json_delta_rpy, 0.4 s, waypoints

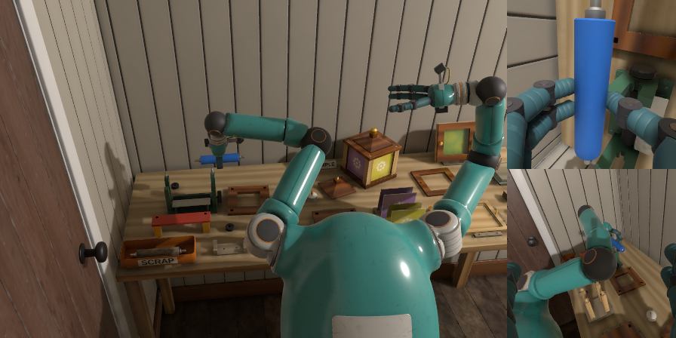R 314 -122 1294, 21 96 -19, 96 -25 -16, 126, tips 0 -75 146, 12 74 147, -12 74 147. L 513 377 988, 50 5 -87, -86 -7 -50, 23, tips 0 20 144, 12 -21 146, -12 -21 146. Base. Camera -808 248 1878, 81 1 -58, -1 -100 -3

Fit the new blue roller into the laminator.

{"right": {"position": {"x": -2.8, "y": -0.4, "z": 0.7}, "rotation": {"roll": 0.0, "pitch": -0.1, "yaw": 0.0}}, "left": {"position": {"x": -2.4, "y": 0.1, "z": 1.6}, "rotation": {"roll": 0.0, "pitch": -0.5, "yaw": 0.0}, "grip": 0.07, "thumb": {"thumb_x": 0.0, "thumb_y": -31.1, "thumb_z": -16.5}, "index": {"index_x": 0.0, "index_y": 25.9, "index_z": -10.9}, "middle": {"middle_x": 0.0, "middle_y": 25.8, "middle_z": -10.9}}, "base": {"forward": 13.8, "left": 1.6, "turn_left": 0.0}}
